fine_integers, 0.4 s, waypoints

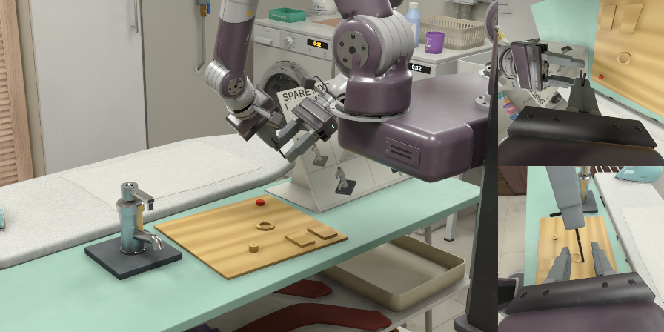R 442 65 1045, 16 76 -63, 97 -1 25, 40. L 433 109 1081, 20 -65 -73, 17 76 -63, 3. Base. Camera -834 1079 1621, 76 -55 -35, -58 -81 0
44215,6487,104479,-16701,-18658,-10406,4035,43332,10912,108146,1360,27083,-10004,340,0,0,0

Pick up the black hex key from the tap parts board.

44227,6447,104478,-16699,-18660,-10407,4035,43321,13874,108764,900,27223,-10006,0,0,1,1
